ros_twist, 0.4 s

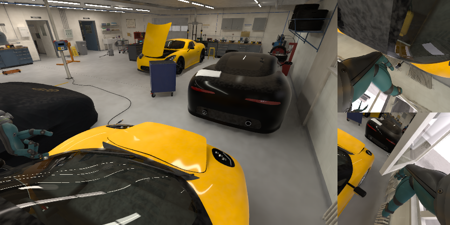R 315 -426 1721, 0 0 -100, 100 0 0, 96, tips 15 -12 123, 21 106 124, 4 106 125, -13 107 122. L 365 684 1527, 73 -64 -24, 56 35 75, 39, tips 15 -10 124, 15 -84 125, 6 -43 75, -10 -40 67. Base. Head 34 29. Camera 235 51 1917, 72 49 -49, 56 -83 0

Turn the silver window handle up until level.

right_twist: {linear: {x: 0.000, y: 0.000, z: 0.000}, angular: {x: 0.00, y: 0.00, z: 0.00}}
right_gripper: {position: 0.096}
right_thumb: {thumb_x: 0.000, thumb_y: 0.000, thumb_z: 0.000}
right_index: {index_x: 0.000, index_y: 0.000, index_z: 0.000}
right_middle: {middle_x: 0.000, middle_y: 0.000, middle_z: 0.000}
right_ring: {ring_x: 0.000, ring_y: 0.000, ring_z: 0.000}
left_twist: {linear: {x: 0.000, y: 0.000, z: 0.000}, angular: {x: 0.00, y: 0.00, z: 0.00}}
left_gripper: {position: 0.039}
left_thumb: {thumb_x: 0.000, thumb_y: 0.000, thumb_z: 0.000}
left_index: {index_x: 0.000, index_y: 0.000, index_z: 0.000}
left_middle: {middle_x: 0.000, middle_y: 0.000, middle_z: 0.000}
left_ring: {ring_x: 0.000, ring_y: 0.000, ring_z: 0.000}
cmd_vel: {linear: {x: 0.014, y: -0.197}, angular: {z: -0.446}}
head: {pan: 0.00, tilt: 0.00}
